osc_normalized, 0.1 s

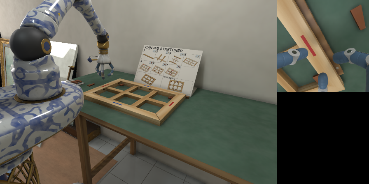R 548 158 77, -4 -3 -100, 84 53 -5, 47, tips 0 -38 140, 24 14 133, -25 14 133. Base. Camera -218 -581 404, 79 49 -38, 54 -84 3

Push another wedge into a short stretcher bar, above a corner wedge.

[-0.029, 0.045, 0.000, -0.002, -0.003, -0.288, 0.47, 0.000, 0.020, -0.004, 0.000, 0.000, 0.000, 0.007, -0.008, 0.004, 0.000, 0.000, 0.000]
